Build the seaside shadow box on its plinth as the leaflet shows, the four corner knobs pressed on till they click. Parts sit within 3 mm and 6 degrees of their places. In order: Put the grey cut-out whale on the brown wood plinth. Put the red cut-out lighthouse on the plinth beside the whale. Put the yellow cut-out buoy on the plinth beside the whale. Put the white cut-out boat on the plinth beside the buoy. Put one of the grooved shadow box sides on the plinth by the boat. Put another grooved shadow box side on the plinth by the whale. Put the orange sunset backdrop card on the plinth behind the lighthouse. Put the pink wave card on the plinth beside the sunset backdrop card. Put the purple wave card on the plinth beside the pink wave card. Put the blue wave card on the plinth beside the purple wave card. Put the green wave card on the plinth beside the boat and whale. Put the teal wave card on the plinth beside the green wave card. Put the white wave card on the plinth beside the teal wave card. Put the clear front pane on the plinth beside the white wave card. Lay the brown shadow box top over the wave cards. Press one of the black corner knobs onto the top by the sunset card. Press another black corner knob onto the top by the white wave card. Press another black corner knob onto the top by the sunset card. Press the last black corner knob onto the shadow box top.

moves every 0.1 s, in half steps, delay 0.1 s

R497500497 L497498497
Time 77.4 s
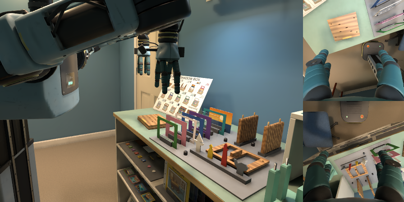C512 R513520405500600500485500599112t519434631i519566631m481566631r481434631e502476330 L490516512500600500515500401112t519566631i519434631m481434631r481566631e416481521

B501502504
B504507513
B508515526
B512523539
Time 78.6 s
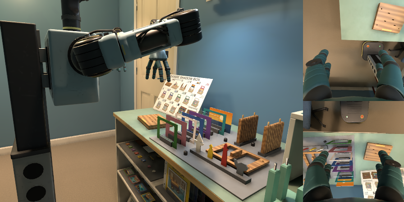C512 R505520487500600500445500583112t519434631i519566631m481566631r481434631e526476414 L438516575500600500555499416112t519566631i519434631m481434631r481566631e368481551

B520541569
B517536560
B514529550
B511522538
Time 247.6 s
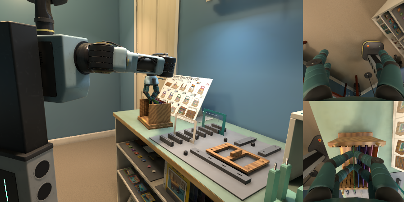C512 R500557539499600500593501537000t519494631i519507631m481507630r481494631e514506464 L329516555501600500594500466112t519566631i519434631m481434631r481566631e287481494

Rt500502500i500497499m500497499r500503499
Rt500499500i500501500m500501500r500499500
Rt500497500i500503500m500503500r500497500
Rt500495500i500505500m500505500r500495500
Rt500493500i500507500m500507500r500492500
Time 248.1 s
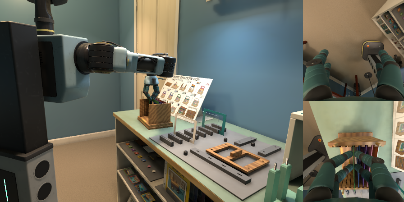C512 R500557539499600500593501537003t519490631i519509631m481510631r481491631e514506464 L329516555500600500594500466112t519566631i519434631m481434631r481566631e287481494

Rm500505500r500494500
Rt500497500i500503500
hold
Ri500501500
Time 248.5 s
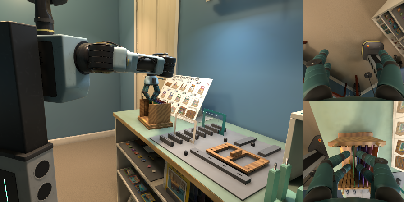C512 R500557539499600500593501537013t519485631i519514631m481515631r481486631e514506464 L329516555500600500594500466112t519566631i519434631m481434631r481566631e287481494

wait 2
R501498498
R501494498
R501484498
R499478496
R499474496
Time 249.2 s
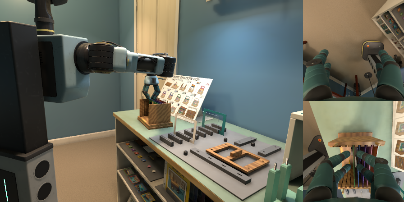C512 R500556540499600500593501537013t519485631i519515631m481515631r481485631e514506464 L329516555500600500594500466112t519566631i519434631m481434631r481566631e287481494

R499474496
R501478498
R501486498
hold
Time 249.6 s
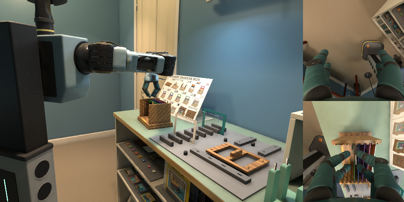C512 R500552539499600500593501537013t519485631i519515631m481515631r481485631e514504464 L329516555500600500594500466112t519566631i519434631m481434631r481566631e287481494

hold
R500498498
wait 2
B500496500
B500484500
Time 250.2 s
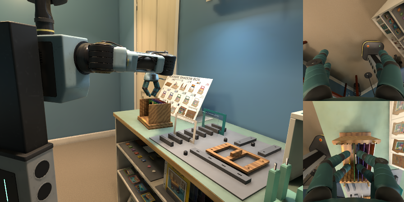C512 R500551539499600500593501537013t519485631i519515631m481515631r481485631e514504464 L329516555500600500594500466112t519566631i519434631m481434631r481566631e287481494

B501468500
B502454500
B502446499
B501445499
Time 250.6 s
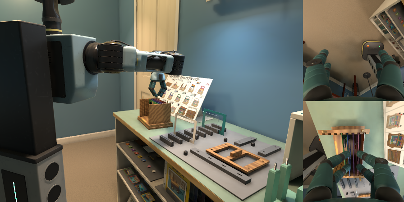C512 R517551534499600500593501537013t519485631i519515631m481515631r481485631e531504458 L346516550500600500594500466112t519566631i519434631m481434631r481566631e303481489

B501451500
B501463500
B501480500
hold
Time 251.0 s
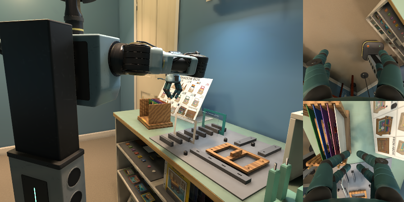C512 R533551529499600500593501537013t519485631i519515631m481515631r481485631e546504454 L362516544500600500594500466112t519566631i519434631m481434631r481566631e318482484

hold
hold
hold
hold
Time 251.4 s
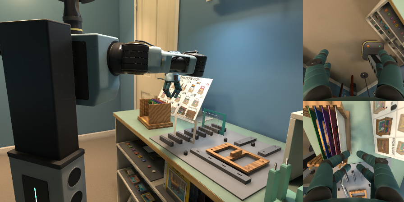C512 R531551530500600500593500537013t519485631i519515631m481515631r481485631e546504454 L359517545501600500594499466112t519566631i519434631m481434631r481566631e318481484

hold
hold
hold
hold
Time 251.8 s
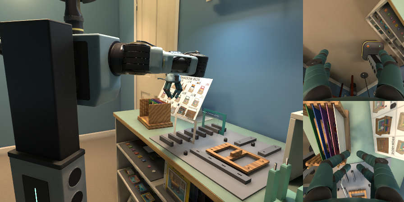C512 R532551529499600500593501537013t519485631i519515631m481515631r481485631e546504454 L360516545500600500594500466112t519566631i519434631m481434631r481566631e318481484

hold
hold
R505500495t500496500i500504500m500504500r500496500
R509500494
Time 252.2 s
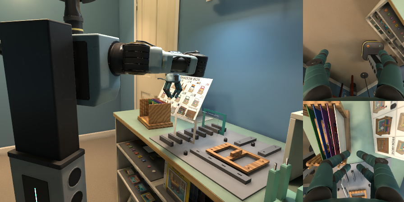C512 R532551529499600500593501537015t519485631i519515631m481516631r481485631e546504454 L360516545500600500594500466112t519566631i519434631m481434631r481566631e318481484

R521502486500498500500
R538506478500496500500
R564510466500492500500
R584512456500490500500
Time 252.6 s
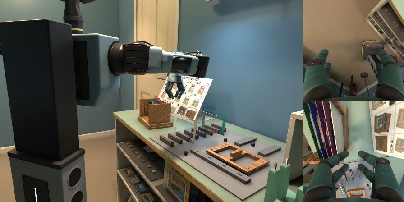C512 R536552527499600500592501538021t519481631i519518631m481519631r481482631e547505452 L360516545501600500594499466112t519566631i519434631m481434631r481566631e318481484

R602514448500488500500
R614516443500488500500
R619520440500488500500
R619518440500488498500
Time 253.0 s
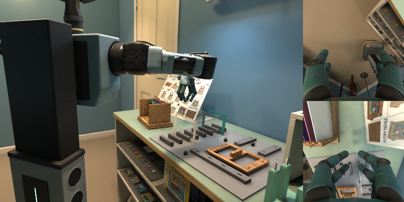C512 R556555517499600500589501545021t519481631i519519631m481519631r481481631e552506441 L360516545501600500594499466112t519566631i519434631m481434631r481566631e318481484

R612518443500488498500e515494459
R602516448500488498500
R584512456500490500500
R564508466
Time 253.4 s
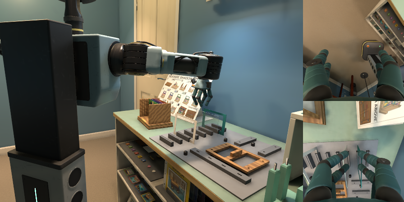C512 R572558509499600500586501551021t519481631i519519631m481519631r481481631e554505435 L360516545501600500594500466112t519566631i519434631m481434631r481566631e318482484

R540504478500496498500
R522502488
hold
hold
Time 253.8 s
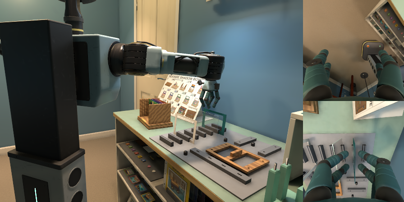C512 R580559506500600500585500553021t519481631i519519631m481519631r481481631e555505433 L360516545500600500594500466112t519566631i519434631m481434631r481566631e318482484

R500498498500500500500
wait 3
R498506499
R495512497
R493524498
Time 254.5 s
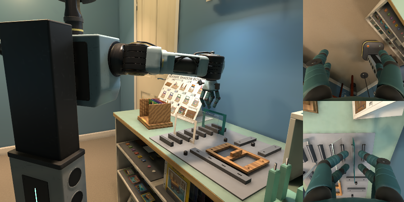C512 R580559506500600500585500553021t519481631i519519631m481519631r481481631e555505433 L360516545500600500594500466112t519566631i519434631m481434631r481566631e318482484

R493530498
R495528497
R498520499
hold
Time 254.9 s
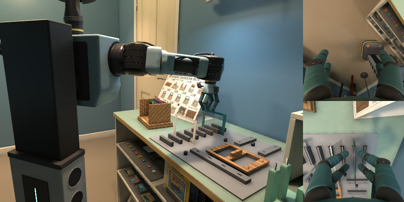C512 R579564506500600500585500553021t519481631i519519631m481519631r481481631e555507433 L360516545500600500594500466112t519566631i519434631m481434631r481566631e318482484

hold
hold
hold
Rt500505500i500495500m500495500r500505500
hold
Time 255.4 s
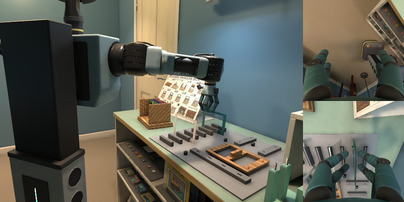C512 R579565506500600500585500553020t519482631i519518631m481518631r481482631e555507433 L360516545500600500594500466112t519566631i519434631m481434631r481566631e318482484

Rt500505500i500495500r500505500
Rt500505500i500495500m500495500r500505500
Rt500505500i500495500m500495500r500505500
Rt500505500i500495500r500505500
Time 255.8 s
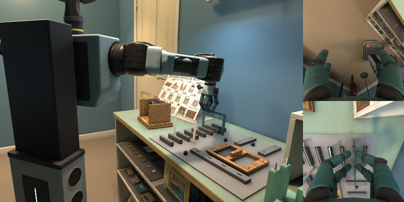C512 R579565506500600500585500553007t519489631i519512631m481512631r481488631e555507433 L360516545500600500594500466112t519566631i519434631m481434631r481566631e318482484

Rt500505500i500495500m500495500r500505500
Rt500505500i500495500m500495500r500505500
Rt500504500i500495500m500495500r500505500
Rt500502499i500498499m500499499r500501499
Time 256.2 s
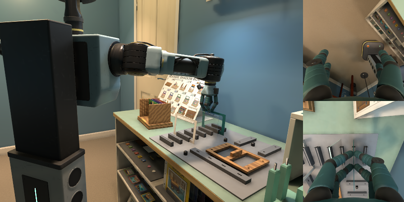C512 R579565506500600500585500553000t519493632i519508632m481508631r481493631e555507433 L360516545500600500594500466112t519566631i519434631m481434631r481566631e318482484

Rt500505497i500493496m500494497r500506497
Rt500508496i500488494m500489495r500510495
Rt500509496i500486493m500487494r500512494
Rt500508496m500488494
hold
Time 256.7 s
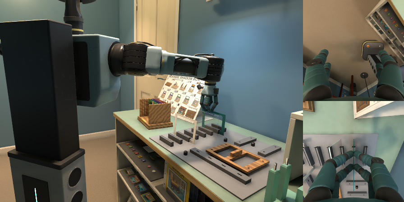C512 R579565506500600500585500553000t519494631i519507631m481507631r481494631e555507433 L360516545500600500594500466112t519566631i519434631m481434631r481566631e318482484

R498494499
R497482497
R495462497
R492438494
R485414491
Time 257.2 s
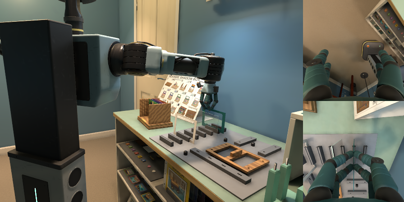C512 R578560506500600500585500553000t519494631i519507631m481507630r481494631e555506432 L360516545500600500594500466112t519566631i519434631m481434631r481566631e318482484

R476394487500502500500
R467382483
R452384479e505466486
R437396472498502500500e502466483
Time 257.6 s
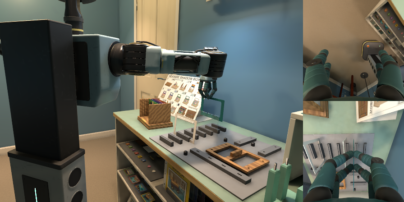C512 R573541504500600500585500552000t519494631i519507631m481507630r481494631e556501430 L360516545500600500594500466112t519566631i519434631m481434631r481566631e318481484

R418420469498504500500
R399444467498506500500
R384464473498506500500
R371480480500506502500
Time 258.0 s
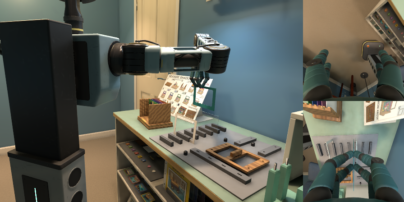C512 R557530499501600500587499550000t519494631i519507631m481507630r481494631e557497425 L360516545500600500594500466112t519566631i519434631m481434631r481566631e318481484

R364490491499506502500
R361494506499508502500
R362496524499508502500
R366496541500508502500
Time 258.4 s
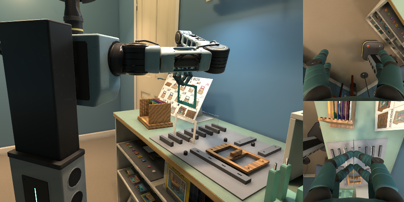C512 R537528499501600500588499547000t519494631i519507631m481507630r481494631e556498427 L360516545500600500594500466112t519566631i519434631m481434631r481566631e318481484

R372496558500508502500e470484594
R382496575500508502500e459470601
R394496588500508502500
R405498598500506502500
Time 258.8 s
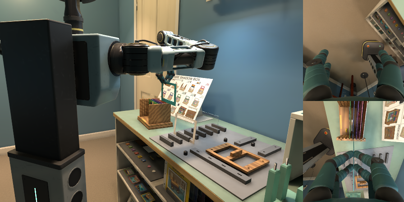C512 R514528511501600500591499542000t519494631i519507631m481507630r481494631e549494447 L360516545500600500594500466112t519566631i519434631m481434631r481566631e318481484

R416498603502506501500
R429498604502506501500
R443498593
R459498574
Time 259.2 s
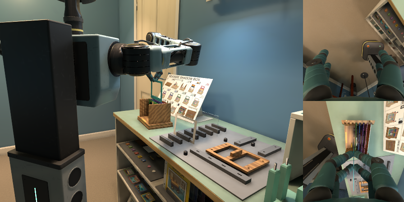C512 R501527529500600499592500539000t519494631i519507631m481507630r481494631e537492464 L360516545500600500594500466112t519566631i519434631m481434631r481566631e318482484

R473500550504502501500
R486500528
R495500512
hold
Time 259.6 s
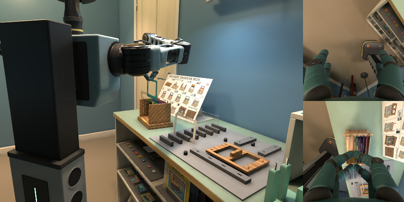C512 R498527536500600500592500538000t519494631i519507631m481507630r481494631e531491469 L360516545500600500594500466112t519566631i519434631m481434631r481566631e318482484

R500498500502500500500
hold
hold
R501500496
hold
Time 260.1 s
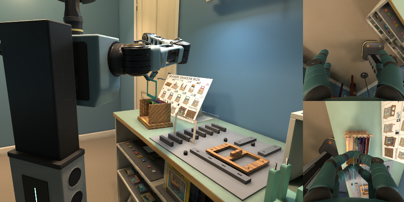C512 R497527536500600501592499538000t519494631i519507631m481507630r481494631e531491470 L360516545501600500594500466112t519566631i519434631m481434631r481566631e318482484

hold
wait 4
R503498495
hold
hold
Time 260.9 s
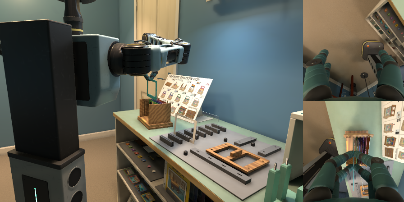C512 R497527536500600501592499538000t519494631i519507631m481507630r481494631e531491469 L360516545501600500594500466112t519566631i519434631m481434631r481566631e318482484

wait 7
R500504500498500500500
R499508504496500499500
R496516509493500498500
R495520514491498496500
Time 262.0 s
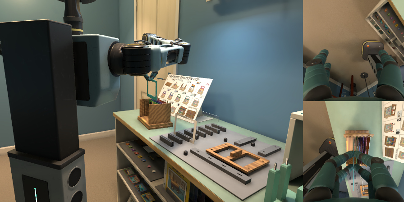C512 R497528537501600499592500538000t519494631i519507631m481507630r481494631e529492471 L360516545500600500594500466112t519566631i519434631m481434631r481566631e318482484

R495524512
R496522509493500498500
R500518506
R499514504
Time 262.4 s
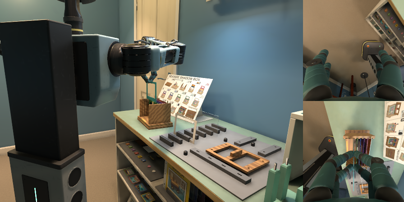C512 R496532539502600494592500539000t519494631i519507631m481507630r481494631e525493474 L360516545500600500594500466112t519566631i519434631m481434631r481566631e318482484

R500514500502500500500
R499514496504500501500
R502512493507500502500
R503510489507500504500e520502489
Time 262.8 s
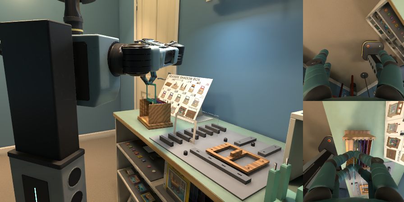C512 R496535540502600495592500539000t519494631i519507631m481507630r481494631e526494473 L360516545501600500594500466112t519566631i519434631m481434631r481566631e318482484

R505508488
R504506491505500503500
hold
hold
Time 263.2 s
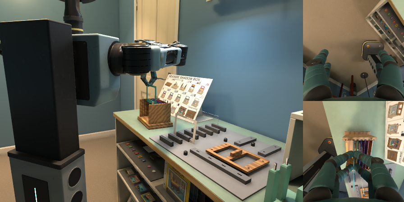C512 R497536539501600498592500539000t519494631i519507631m481507630r481494631e529494471 L360516545500600500594500466112t519566631i519434631m481434631r481566631e318481484

hold
R503506495
R502514493
R504532493t500507497i500486493r500512494
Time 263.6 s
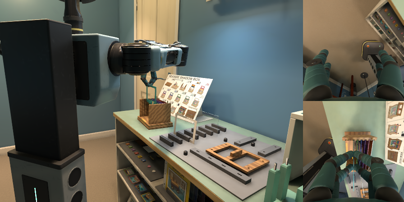C512 R497537538500600499592500538000t519494631i519507631m481507630r481494631e529495471 L360516545501600500594499466112t519566631i519434631m481434631r481566631e318481484

R502548493502500501500
R502566493
R501576496
R501574496
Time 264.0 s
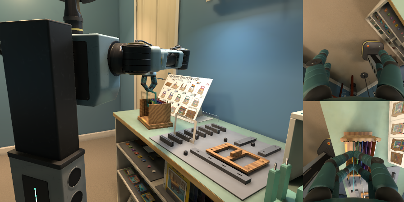C512 R497545538500600499592500539000t519494631i519507631m481507630r481494631e531498470 L360516545501600500594500466112t519566631i519434631m481434631r481566631e318481484

R501564498
R501544496
R501528496
hold
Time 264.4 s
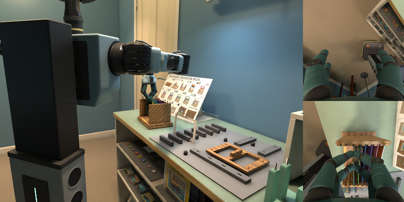C512 R497556538500600499592500538000t519494631i519507631m481507630r481494631e531504470 L360516545501600500594500466112t519566631i519434631m481434631r481566631e318481484

R501504498
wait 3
Rt500504498i500493497m500494497r500506497
Rt500501500i500500499m500501500r500501500
Rt500498500i500502500m500502500r500498500
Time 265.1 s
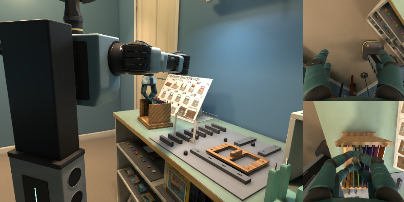C512 R497557538500600500592500538000t519494631i519508631m481508631r481494631e531504469 L360516545501600500594500466112t519566631i519434631m481434631r481566631e318481484

Rt500496500i500504500m500504500r500496500
Rt500492500i500506500m500507500r500492500
Rt500493500i500506500
Ri500504500m500503500
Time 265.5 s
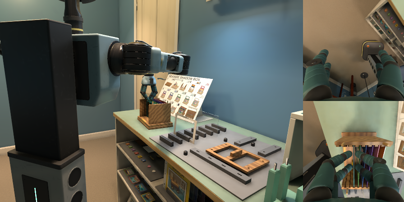C512 R497557538500600500592500538010t519487631i519513631m481514631r481487631e531504469 L360516545501600500594500466112t519566631i519434631m481434631r481566631e318481484

Rm500501500
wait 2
R502498493t500492500i500508500m500508500r500492500
R507494488500498500500
R516488473t500494500i500508500
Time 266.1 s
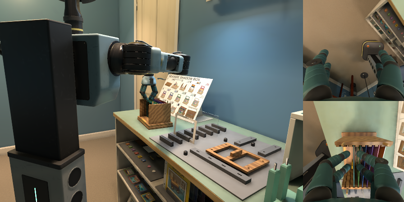C512 R497557538500600500592500539016t519484631i519515631m481516631r481484631e531504469 L360516545501600500594500466112t519566631i519434631m481434631r481566631e318481484

R529482458500496500500e535490469
R545476433500496500500i500501500e557484447
R558474411500494500500
R571476394500492500500
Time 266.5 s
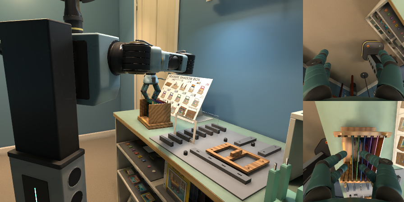C512 R501554532500600500592500540029t519478631i519523631m481522631r481478631e537503464 L360516545501600500594499466112t519566631i519434631m481434631r481566631e318481484

R578480384498492500500
R581490379498490500500
R581502377496490501500
R581514377496490501500
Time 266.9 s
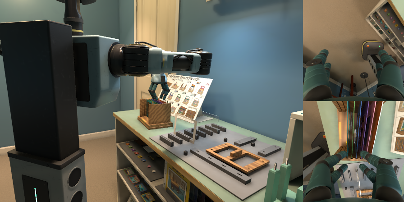C512 R515551511500600501589499545029t519478631i519522631m481523631r481477631e553502441 L360516545501600500594499466112t519566631i519434631m481434631r481566631e318482484

R579522377496492501500e533496366
R576528382498492500500
R572528391498492500500
R560526409
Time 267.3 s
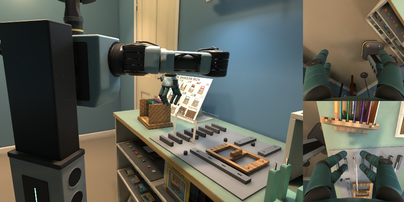C512 R527554493500600501587500549029t519478631i519522631m481523631r481477631e557502423 L360516545501600500594499466112t519566631i519434631m481434631r481566631e318481484

R546520429498494500500
R530514453
R516508473
hold
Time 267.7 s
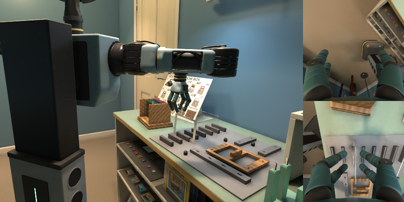C512 R536558479499600500585500553029t519478631i519522631m481523631r481477631e557501405 L360516545501600500594500466112t519566631i519434631m481434631r481566631e318481484

hold
hold
hold
hold
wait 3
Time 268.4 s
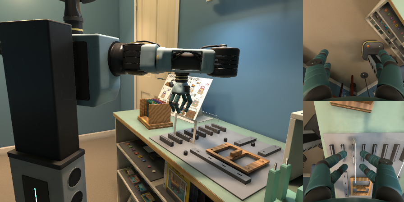C512 R536558479500600500585500553029t519478631i519522631m481523631r481477631e557501405 L360516545500600500594500466112t519566631i519434631m481434631r481566631e318481484

hold
R498506499
R498512499
R495524497500500498500
R495530497
R497530497
